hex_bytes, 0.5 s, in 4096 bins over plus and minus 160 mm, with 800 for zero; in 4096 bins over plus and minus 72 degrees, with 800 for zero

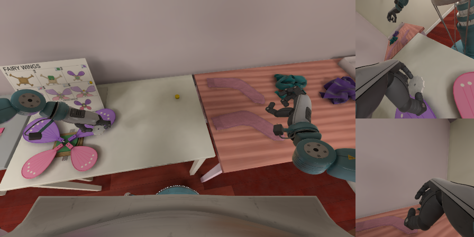R 344 378 300, -20 57 79, 64 -54 55, 17, tips 17 25 106, 17 70 108, 6 44 74. L -325 507 240, 0 100 1, -98 0 -21, 27, tips 16 -18 107, 16 -77 107, 7 -44 63. Base. Head 0 60. Camera 574, 0 87 50, 100 0 0

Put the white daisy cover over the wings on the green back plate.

800800800800800800D26800800800800800800800800800824DE281D80580871ADEA800800800800800800800800800800800800800800
